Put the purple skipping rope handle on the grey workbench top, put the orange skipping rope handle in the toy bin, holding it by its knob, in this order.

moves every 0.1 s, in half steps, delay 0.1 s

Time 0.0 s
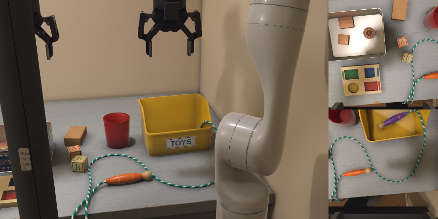C523 R504567491500600500600500508086e553482430 L419570496500600500600500508085e373485432

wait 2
R500502503500502500500
R499504506500504503500
R499506511500508503500
R499510516500510503500e497502512
R497512520498512504500e495502514
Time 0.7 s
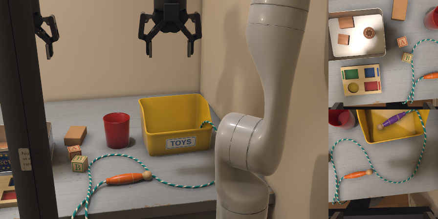C523 R504569493498600500600502503085e554482432 L419570496500600500600500508085e373485432

R497514522499516506500e497504515
R496518528499518506500e496504518
R498520530498520507500e494504522
R498522534498522507500e494506522
R498526537499524506500e493506523
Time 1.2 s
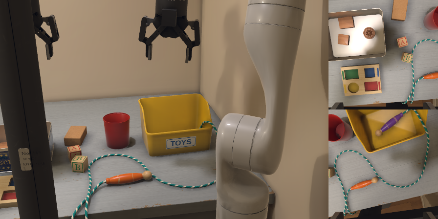C523 R503574501493600498599507485085e552484438 L419570496500600500600500508085e373485432

R499528538498526504500e491506527
R502530542498528504500e488508527
R501532544498530504500e488508527
R503536543500530503500e485508527
R503536543500530503500e482508526
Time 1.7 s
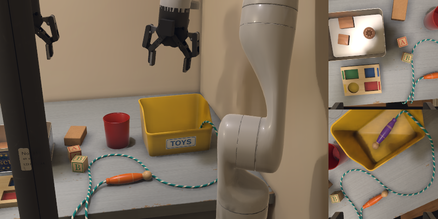C523 R503583513489599499590510458085e549486447 L419570496500600500600500508085e373485432

R506536544501530502500e481508527
R510536546501530502500e479508526
R508536544502528499500e477508525
R510534543502528499500e475510524
R509532538502526499500e476508521
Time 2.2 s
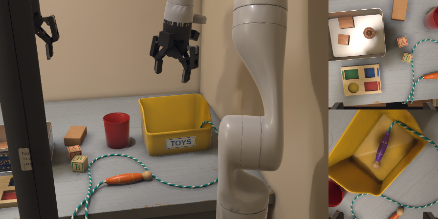C523 R506593525488599501575510434085e543489455 L419570496500600500600500508085e373485432

R512532539503524498500e475508519
R512528536505524496500e475508517
R513524533505522496500e478508514
R513522530503518498500e478508514
R511518524503516498500e479506511
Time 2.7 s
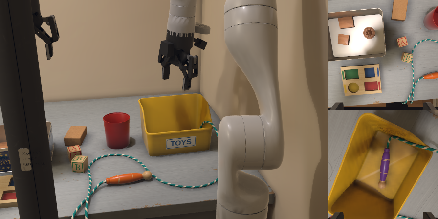C523 R509600534491599505560510421085e538491459 L419570496500600500600500508085e373485432

R509514521505514496500e483504508
R508514517503512498500e486504508
R508510514502508499500e489504506
R506506511502506499500
hold
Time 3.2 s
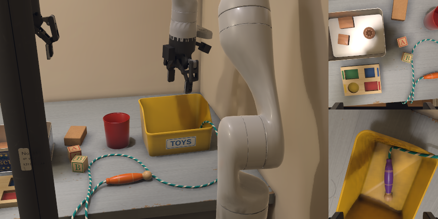C523 R511604539494599509550510414085e533493463 L419570496500600500600500508085e373485432

hold
hold
R500512500501500502460
R500526500501500504460
R503544500498498507460
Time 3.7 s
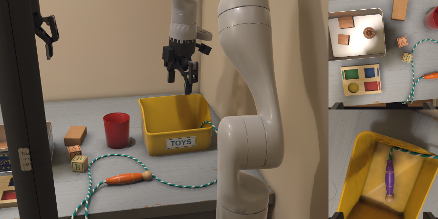C523 R511607539493599509550511414085e534494463 L419570496500600500600500508085e373485432

R503552500499498508500
R502558499499500511500
R500554500500500510462
R500554500
R500554500
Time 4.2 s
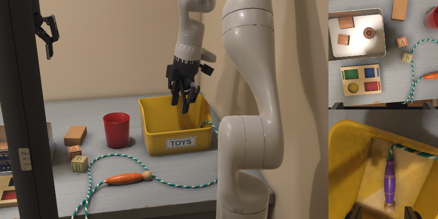C523 R511621540486599507550514415046e538497469 L419570496500600500600500508085e373485432

R503556500
R502556499
R499554498
R500552500
R500544500
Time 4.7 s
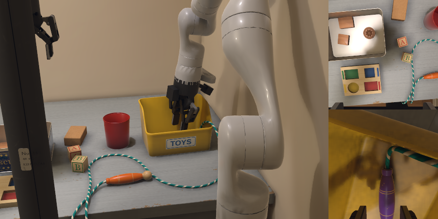C523 R512636540486599508550514415040e538503477 L419570496500600500600500508085e373485432

R500534500
R498524501
R499520498
R500510500
hold
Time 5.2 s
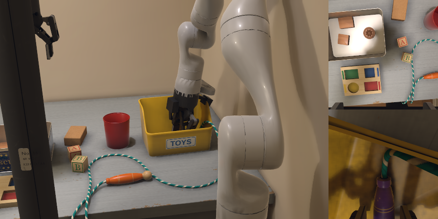C523 R511644540486599508550514415040e538508482 L419570496500600500600500508085e373485432

hold
R500498500500498500460
hold
hold
hold
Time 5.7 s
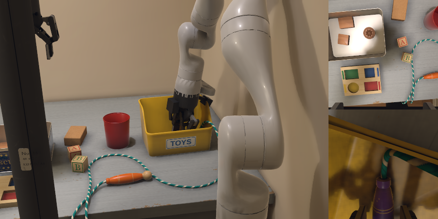C523 R512644540486599508551514415040e538508482 L419570496500600500600500508085e373485432

hold
hold
hold
hold
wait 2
R500490500e494494495
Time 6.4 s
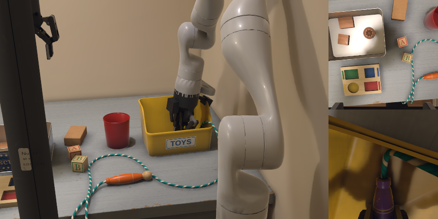C523 R512644540486599508551514415023e538508482 L419570496500600500600500508085e373485432

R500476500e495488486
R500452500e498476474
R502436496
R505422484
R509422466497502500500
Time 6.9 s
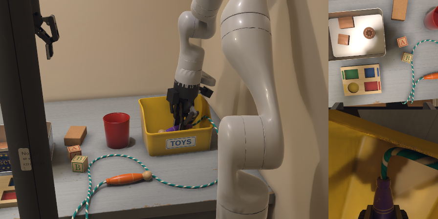C523 R512635539486599508551514415023e538503476 L419570496500600500600500508085e373485432

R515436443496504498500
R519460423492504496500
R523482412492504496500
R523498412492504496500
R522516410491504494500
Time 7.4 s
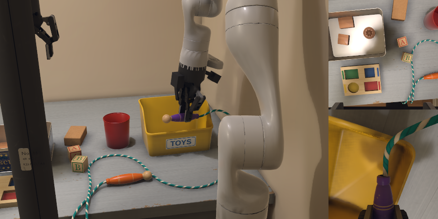C523 R516620522488599504549510413023e539491459 L419570496500600500600500508085e373485433

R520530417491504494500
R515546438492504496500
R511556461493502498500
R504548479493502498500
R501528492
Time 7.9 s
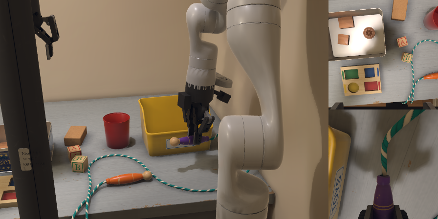C523 R521631502492600496546501411023e539491458 L419570496500600500600500508085e373485432

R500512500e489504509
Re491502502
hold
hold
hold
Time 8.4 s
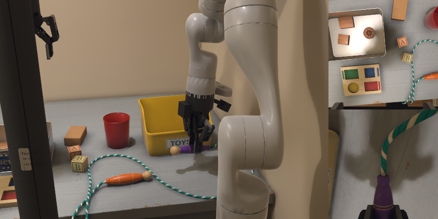C523 R521634502492600496545500411023e538491459 L419570496500600500600500508085e373485432

hold
hold
hold
hold
hold
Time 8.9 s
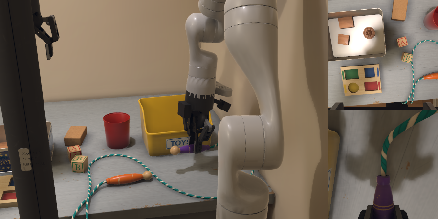C523 R521634502492600496545500411023e538491459 L419570496500600500600500508085e373485432

hold
R500504500502500496500
R500508500504500492500
R499516498506500485500
R500524497508500481500
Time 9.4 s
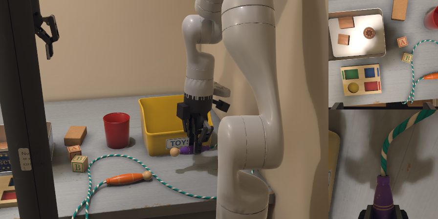C523 R521635502496600498545500411023e536491459 L419570496500600500600500508085e373485432

R499536498509500486500
R500542500506500491500
R499536498
R497522500
R500510500
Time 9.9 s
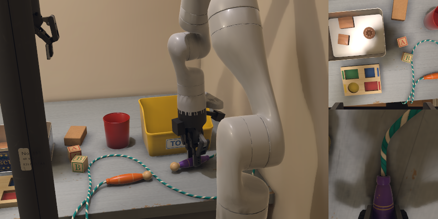C523 R521644502506600502545500411023e525495464 L419570496500600500600500508085e373485433

hold
R500502500
hold
R502502499500500500525
hold
hold
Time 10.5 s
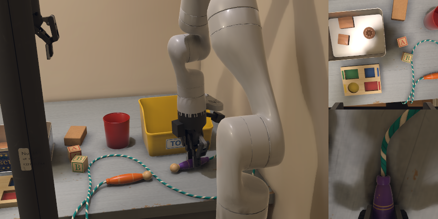C523 R521645502506600503545500411023e525495465 L419570496500600500600500508085e373485432

hold
hold
hold
hold
hold
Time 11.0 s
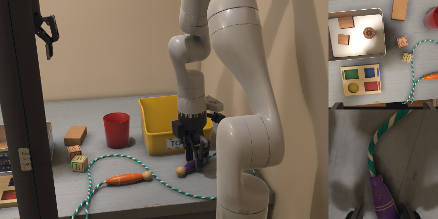C523 R521645502506600503545500411048e525495465 L419570496500600500600500508085e373485432

R498498501
R498488501
R498472501
R496444498500502500500
R488426494502504499500
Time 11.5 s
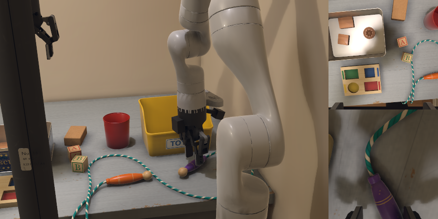C523 R520638502506600503544500410048e526492460 L419570496500600500600500508085e373485432

R461434482502508496500
R434454467502512493500
R422474461503514490500
R422492461501514492500
R421502462502514493500
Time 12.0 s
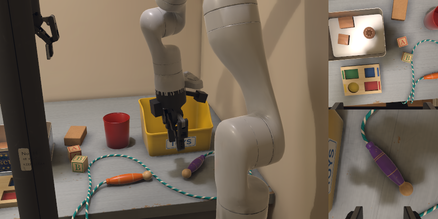C523 R506627495511599505535500406048e520487447 L419570496500600500600500508085e373485433

R421502460502514493500
R433500465501510494500
R455500477499506496500
R477502487500504497500
hold
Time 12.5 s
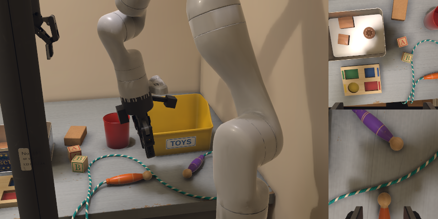C523 R489627486517598504526500403048e508488443 L419570496500600500600500508085e373485433

R498500501
hold
hold
hold
hold
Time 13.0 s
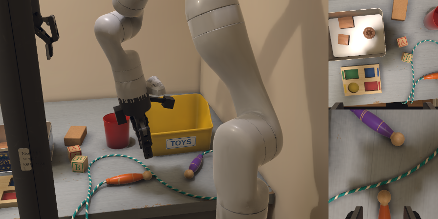C523 R488627486517598505526500403048e507488443 L419570496500600500600500508085e373485432

hold
hold
hold
hold
hold
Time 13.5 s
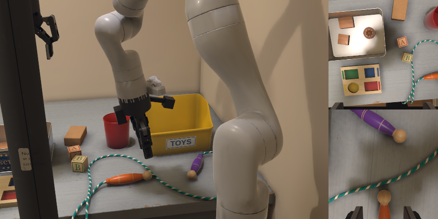C523 R488627486517598505526500403048e507488443 L419570496500600500600500508085e373485432

hold
hold
hold
R499510498e488504501
R500524497e482508509
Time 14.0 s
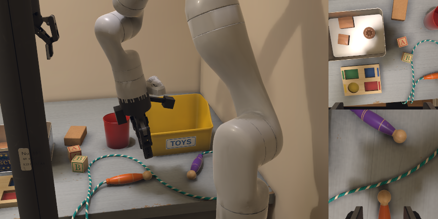C523 R488628486517598505526500403048e506489443 L419570496500600500600500508085e373485432

R503546498500498500500e473518523
R502562499
R500560497
R500548500
R500534500
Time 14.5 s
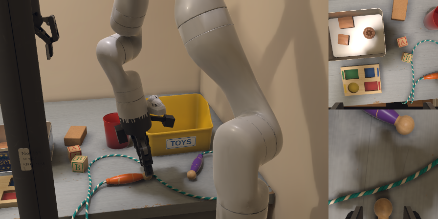C523 R489641486517598505526500404048e499494450 L419570496500600500600500508085e373485432

R500522500
hold
hold
hold
R500500500500500500460
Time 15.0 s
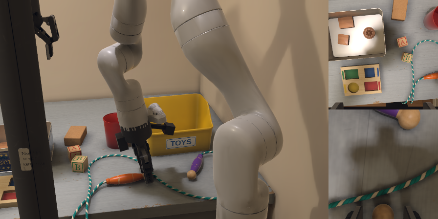C523 R489645486517598505526500404048e496496453 L419570496500600500600500508085e373485432

R500500500500500500460
R500500500500500500460
hold
R500500500500500500460
R500500500500500500470
hold
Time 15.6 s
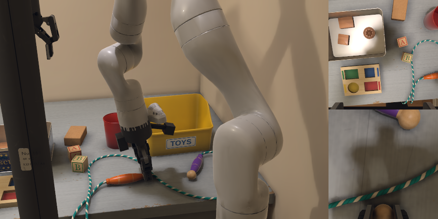C523 R489645486517598505526500404023e496496453 L419570496500600500600500508085e373485432

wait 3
R500488500
R500474500
R498450501
R500430500
R501412504
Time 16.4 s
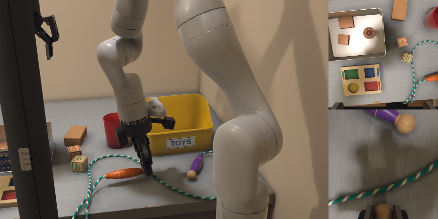C523 R489637486517598505526501404023e503491446 L419570496500600500600500508085e373485432

R507406510497502500500
R515408526
R524418542499502498500
R535438559
R544458574500502500500
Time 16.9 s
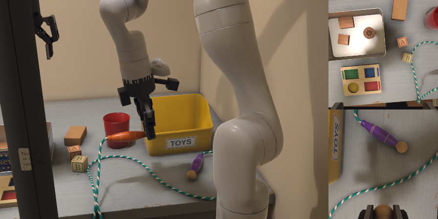C523 R493613493516599505526501403023e515485439 L419570496500600500600500508085e373485432

R550480582
R553492585499504498500e497516545
R551500587e496520551
R551500587500502500500e503522553
R551502587
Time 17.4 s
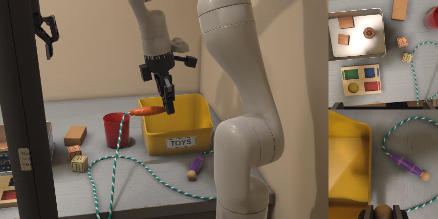C523 R505608513517598504524500403023e516488448 L419570496500600500600500508085e373485432

R550500585501502502500
R548500579
R542500568
R529500548
R518500529
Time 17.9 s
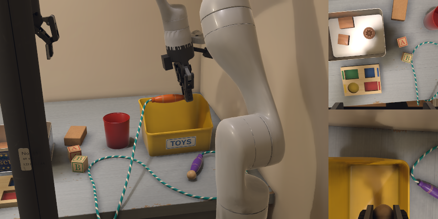C523 R519608537516599503523500403023e520496465 L419570496500600500600500508085e373485432

R507500512
hold
R500500500
hold
R500500500500502500500
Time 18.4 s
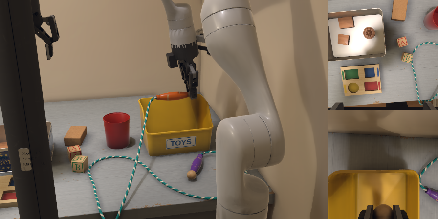C523 R521609539516599504523500403023e520496466 L419570496500600500600500508085e373485432

hold
hold
hold
hold
hold
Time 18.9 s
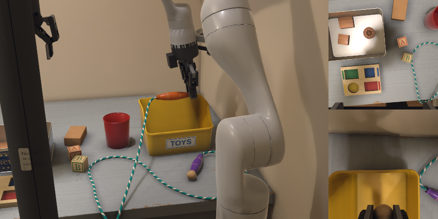C523 R521609539516599504522500402023e520497466 L419570496500600500600500508085e373485432

hold
hold
hold
hold
hold
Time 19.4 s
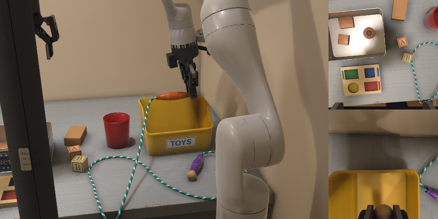C523 R521609539516599504522500402023e520497466 L419570496500600500600500508085e373485432

hold
hold
hold
hold
hold
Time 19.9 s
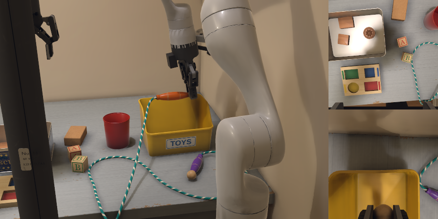C523 R521609539516599504522500402023e520497466 L419570496500600500600500508085e373485432

hold
hold
hold
hold
hold
